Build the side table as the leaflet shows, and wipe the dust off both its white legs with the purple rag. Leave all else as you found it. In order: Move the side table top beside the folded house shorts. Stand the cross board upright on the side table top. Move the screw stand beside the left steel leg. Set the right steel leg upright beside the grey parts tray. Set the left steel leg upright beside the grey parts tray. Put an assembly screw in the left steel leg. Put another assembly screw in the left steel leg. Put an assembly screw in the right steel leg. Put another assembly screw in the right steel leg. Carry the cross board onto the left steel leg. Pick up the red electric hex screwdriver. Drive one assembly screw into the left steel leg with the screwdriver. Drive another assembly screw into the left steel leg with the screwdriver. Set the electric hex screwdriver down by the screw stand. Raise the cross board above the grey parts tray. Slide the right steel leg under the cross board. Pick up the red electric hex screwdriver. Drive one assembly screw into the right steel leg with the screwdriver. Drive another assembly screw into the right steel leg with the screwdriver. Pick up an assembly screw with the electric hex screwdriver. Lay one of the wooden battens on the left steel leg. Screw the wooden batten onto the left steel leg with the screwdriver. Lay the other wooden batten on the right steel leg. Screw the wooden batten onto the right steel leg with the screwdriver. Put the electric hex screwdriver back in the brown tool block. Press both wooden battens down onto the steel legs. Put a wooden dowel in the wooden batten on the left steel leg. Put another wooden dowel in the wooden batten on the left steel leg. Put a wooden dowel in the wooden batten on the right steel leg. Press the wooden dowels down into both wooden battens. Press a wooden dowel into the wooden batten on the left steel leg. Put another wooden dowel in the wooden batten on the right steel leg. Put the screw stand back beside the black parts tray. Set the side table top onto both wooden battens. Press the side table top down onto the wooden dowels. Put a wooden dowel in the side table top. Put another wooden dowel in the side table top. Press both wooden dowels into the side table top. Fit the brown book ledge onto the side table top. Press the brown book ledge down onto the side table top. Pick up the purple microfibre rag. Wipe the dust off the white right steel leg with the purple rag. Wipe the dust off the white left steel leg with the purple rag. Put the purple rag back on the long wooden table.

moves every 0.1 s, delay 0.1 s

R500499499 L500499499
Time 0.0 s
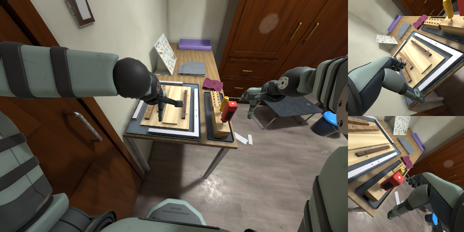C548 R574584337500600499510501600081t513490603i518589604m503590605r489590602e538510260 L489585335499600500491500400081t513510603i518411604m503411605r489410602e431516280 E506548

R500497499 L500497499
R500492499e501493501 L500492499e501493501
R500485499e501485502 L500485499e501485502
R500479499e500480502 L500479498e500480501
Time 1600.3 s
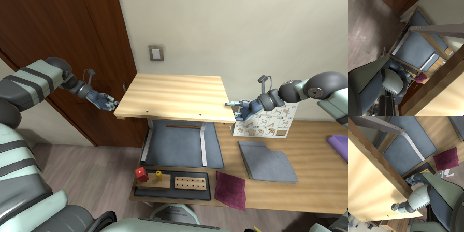C548 R554585333401511509511599499057t513504604i520574606m505574606r491534555e617553263 L435593354598516491515401497000t517463568i515462604m505463562r492466555e402547290 E506548

R524497496
R527496496
R526496496
R525497496
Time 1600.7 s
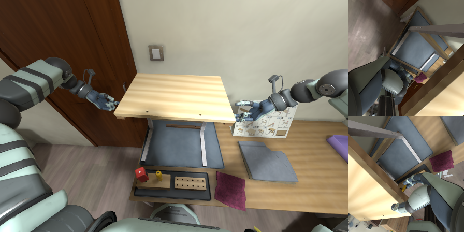C548 R565584332401511509511599499057t513504604i520574606m505574606r491534555e618551260 L435593354598516491516401497000t517463568i515462604m505463562r492466555e402547290 E506548

R521497497
R511498498
hold
hold
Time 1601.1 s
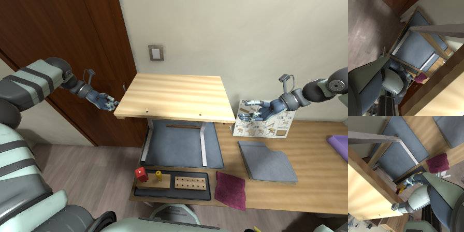C548 R571583332401511509511599499057t513504604i520574606m505574606r491534555e617549260 L435593354598516491516401497000t517463568i515462604m505463562r492466555e402547290 E506548

Li500499500
Lt500500504i499494502m500500502
Lt499504521i498479505m499498515
Lt497522535i499464504m499486533
Lt496543530i504460499m500459538
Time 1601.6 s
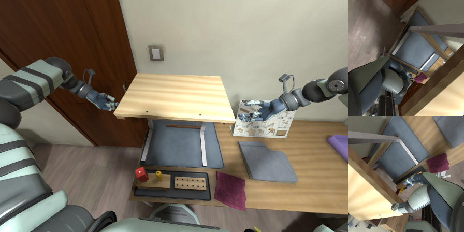C548 R571583332401511509511599499057t513504604i520574606m505574606r491534555e617549260 L435593354598516491516401497000t517464581i514450607m504463572r492466555e402547290 E506548

Lt497541516i506468497m501450526
Lt498528502i505480496m501467510
Lm501482500
hold
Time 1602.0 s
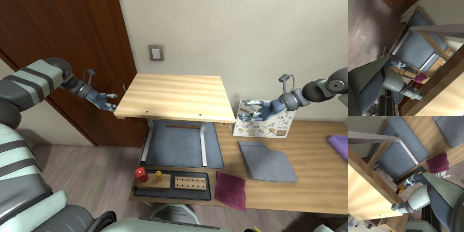C548 R571583332401511509511599499057t513504604i520574606m505574606r491534555e617549260 L435593354598516491516401497081t513509604i519412605m505415606r492466555e402547290 E506548

hold
Lm500498500
B493500501
B479499502
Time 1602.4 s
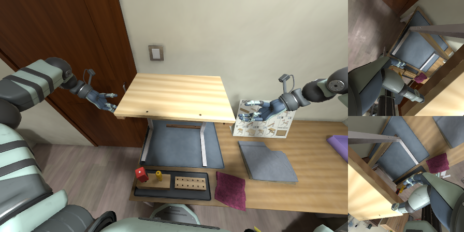C548 R571583332401511509511599499057t513504604i520574606m505574606r491534555e617549259 L435594353598516491516401497081t513510603i519411604m505410605r492466555e402547289 E506548

R500498495 B464499502
B454498503
B450498504
B453498504
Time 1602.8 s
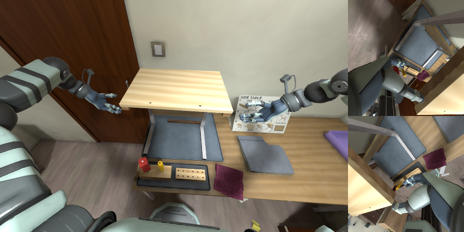C548 R571582331401511509511599499057t513504604i520574606m505574606r491534555e618550259 L435593353598516491515401496081t513510603i519411604m505410605r492466555e401547289 E506548

B464499503
B480499501
hold
hold
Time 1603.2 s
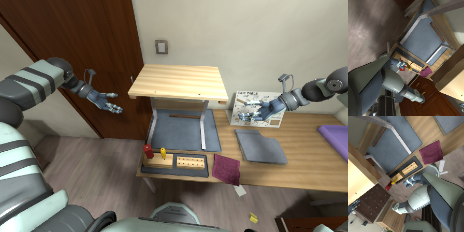C547 R571583333401511509511599499057t513504604i520574606m505574606r491534555e617549263 L435593355598516491515401496081t513510603i519411604m505410605r492466555e403547293 E506548

hold
hold
hold
hold
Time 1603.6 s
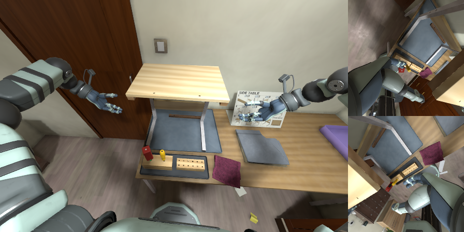C548 R571583331401511509511599499057t513504604i520574606m505574606r491534555e617549259 L435593353598516491516401497081t513510603i519411604m505410605r492466555e402547289 E506548

hold
hold
hold
hold
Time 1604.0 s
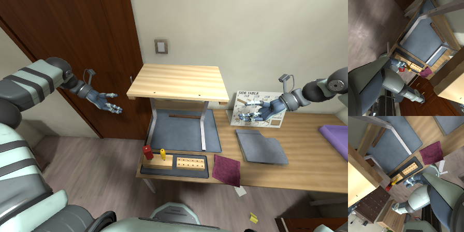C548 R571583332401511509511599499057t513504604i520574606m505574606r491534555e617549260 L435594354598516491516401497081t513510603i519411604m505410605r492466555e402547290 E506548

R499501496502498499500t500504501i500498500m500497500 L501499496502501501500t500493501i501503501m500504500
R497505494504496498500t500508501i500494500m500493500 L503500493504504501500t500489501i501507501m500507500
R494514492508492495500t500511500i500491500m500490500 L507504490508508503500t500487501i500510501m500510500
R491522491512487492500t500510500i500490500m500489500 L512508488513512505500t500488500i500510500m500510500
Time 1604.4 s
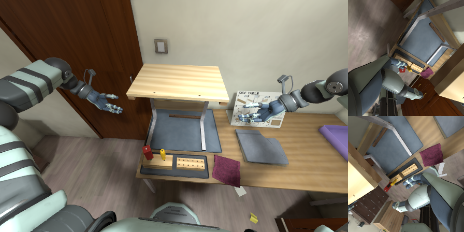C548 R569586330401514503515599506044t513511605i520568606m505568606r491534555e618550259 L436595352597519486517402489069t513500605i520418606m505417605r492466555e400547289 E506548

R489528490515484491500t500509500i500489500m500489500 L514510487515515506500t500489500i500510500m500511500
R488530489517483490500t500509500i500494500m500494500 L515511485517517507500t500489500i500510500m500511500
R489530488518482490500t500504500i500494500m500494500 L515511484517517508500t500489500i500510500m500511500
R489530488517482489500t500505500i500496500 L516510483517517507500t500488500i500511500m500511500
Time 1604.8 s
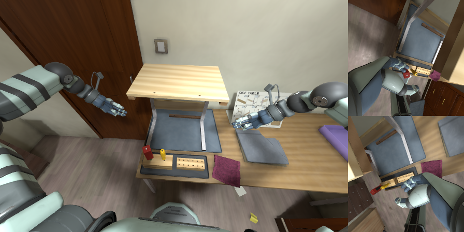C548 R565600325406530483523591535024t513521605i520558606m505558606r491534555e620553257 L443600345589534469521410461043t513486605i520431606m505431605r492466555e395548283 E506548

R488531491517482489500t500504499i500496499m500497499 L517510484517517507500t500490500i500511500m500511500
R488532494516482489500t500501500i500498500 L517511485517517507500t500497500i500511500m500511500
R488532496516482488500t500501500 L519510486517518508500t500497500i500505500m500505500
R488533497516482487500 L522510488516518508500t500500499m500501500
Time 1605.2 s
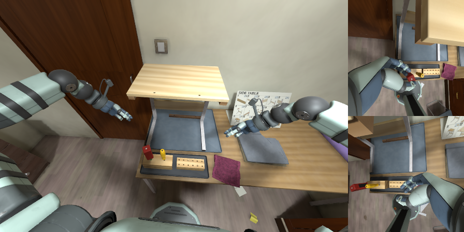C548 R560615322420551469523575562018t513524605i520555606m505554605r491534555e619554260 L450606339574553458516426435023t513479605i520443606m505443605r492466555e392549280 E506548

R488533497515482487500 L524509489516517508500t500494499i500503499m500502499r500500499
R489533496515482488500 L525509489516517509500t500499500i500502500m500502500r500501500
R488532496516482488500e495508514 L525509489516517509500m500501500
R488533496516483488500 L525509489516517509500t500496499i500503499m500503499r500500499
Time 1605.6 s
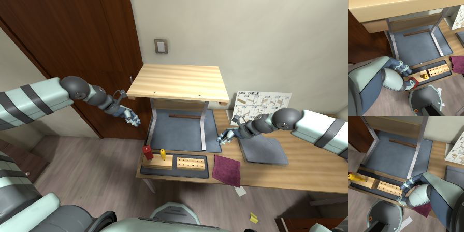C548 R555630321441573464515553583018t513524605i520555606m505554605r491534555e617556265 L460611335554572456505446416018t513476604i520445605m505445605r492467555e394546281 E506548

R488533496516482488500 L525509489516517508500t500500501i500501500m500501500r500499500
R487533496516482487500 L525510489516518508500t500501500i500499500
R485534495515482488500 L525510491516518509500r500500501
R484535494515482489500 L525509493516517508500t500501500i500499500
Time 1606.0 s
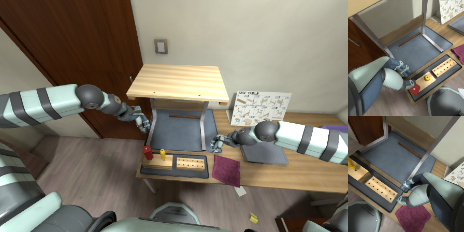C548 R550646320466589470498531595018t513524605i520555606m505554605r491534555e614559272 L470616331532588464486467407018t513476604i520445605m505446605r492466555e399542284 E506548

R484536494516481489500 L525509494516517508500e518495515
R483536494516481489500 L525509496516517508500
R483536494516481489500 L525509497516517508500
R484536493515482489500 L524509497516517508500
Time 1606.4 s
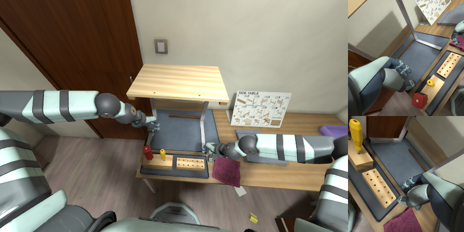C548 R544660318485598483476513596018t513524605i520555606m505554605r491534555e610565279 L479619330515596478467484407018t512476605i520445605m505446605r492466556e405540289 E506548

R487536494513485491500e489532514 L522509496515516507500
R490535495510488493500e491533509 L520508496513515506500
R494533496506493496500e492530506 L514506497509510505500
R497529498e494523504 L507502498505505503500
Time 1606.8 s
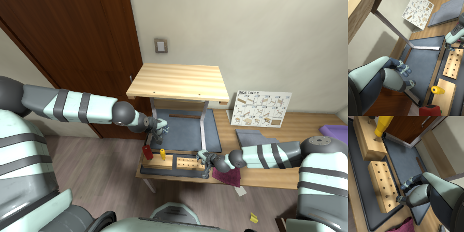C548 R539678317500600499457501590018t513524605i520555606m505554605r491534555e603581286 L489623330501600498446499416018t512476605i520445605m505446605r492466556e417538296 E506548

R499520499 L502501499502502501500
R499510499
R499503499 L499499499
hold
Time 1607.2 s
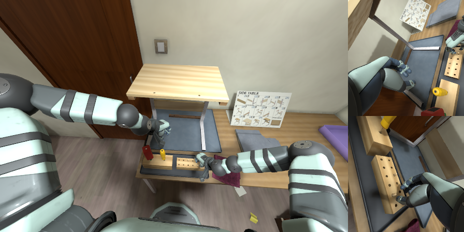C548 R539684317500600500456500590018t513524605i520555606m505554605r491534555e602585287 L489624330499600500444499417018t512476605i520445605m505446605r492466556e418538296 E506548

hold
hold
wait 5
L501499498
hold
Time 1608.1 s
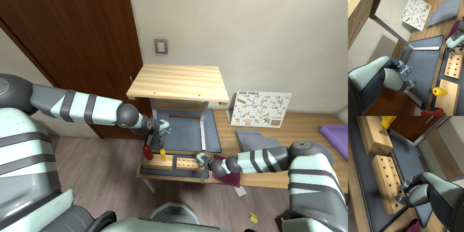C548 R539684317500600500457500590018t513524605i520555606m505554605r491534555e602586287 L489624330500600500444499417018t512476605i520445605m505446605r492466556e418538296 E506548

hold
hold
R498505499500499500500
R497510498
